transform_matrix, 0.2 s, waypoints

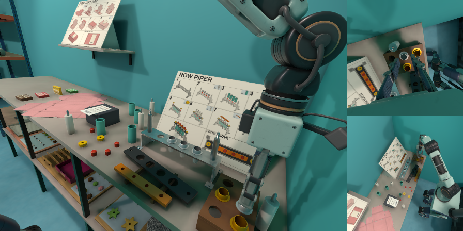R 389 -474 909, 0 -1 -100, -100 1 0, 39. Base. Camera 89 -453 1165, 79 48 -39, 54 -83 8
matrix: -0.012 -1.000 0.004 0.389 -1.000 0.012 -0.006 -0.474 0.006 -0.005 -1.000 0.909; gripper: 0.039
base: 0.000 0.000 0.000

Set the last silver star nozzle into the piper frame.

matrix: -0.012 -1.000 0.005 0.392 -1.000 0.012 -0.006 -0.475 0.006 -0.005 -1.000 0.899
